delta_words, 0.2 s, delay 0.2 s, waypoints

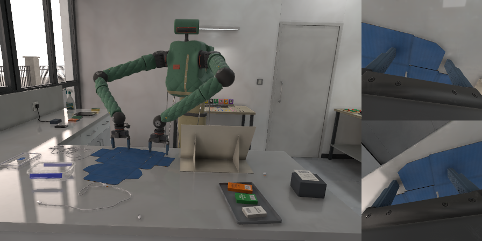R -407 573 1595, 4 100 -1, 96 -4 -28, 110. L -136 572 1518, -4 100 1, 96 4 -28, 110. Base. Camera 590, 1 23 97, 100 -2 0

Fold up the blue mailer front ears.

R down 6 ccw 1 L down 6 tipaway 0
